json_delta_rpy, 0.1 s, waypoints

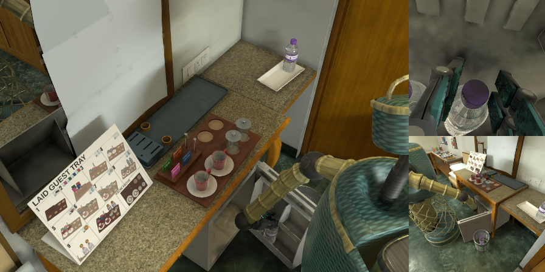R 587 -42 274, 15 -79 -59, -98 -19 0, 41. Base. Camera -419 646 2178, 64 -21 -74, -30 -95 0

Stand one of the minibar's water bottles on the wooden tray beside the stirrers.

{"arm": {"position": {"x": -0.3, "y": 0.0, "z": 0.8}, "rotation": {"roll": 0.1, "pitch": 0.2, "yaw": 0.4}, "grip": 0.01}, "base": {"forward": -0.3, "left": 0.0, "turn_left": 0.0}}
